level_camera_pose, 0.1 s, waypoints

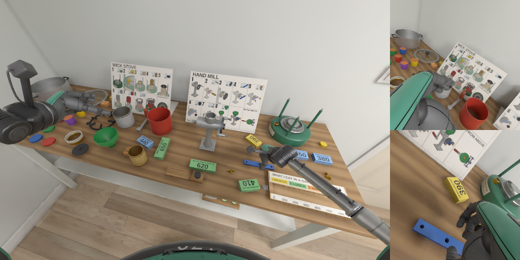R 309 614 390, -1 100 0, 28 1 96, 21, tips 17 22 107, 17 72 108, 6 44 74, -10 40 66, -21 39 59. L -303 283 387, 58 57 58, 71 1 -71, 96, tips 15 12 123, 21 -106 124, 4 -106 125, -13 -107 122, -28 -104 102. Base. Head 0 46. Camera 649, 0 72 70, 100 0 0
R577653347499600500528501596021t500500500i500500500m500500500r500500500l500500500 L424571347558557558571501429096t500500500i500500500m500500500r500500500l500500500 B500500500 E500500

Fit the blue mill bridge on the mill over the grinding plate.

R578653348499600500525501597021i501500500r500500499l500500499 E499499
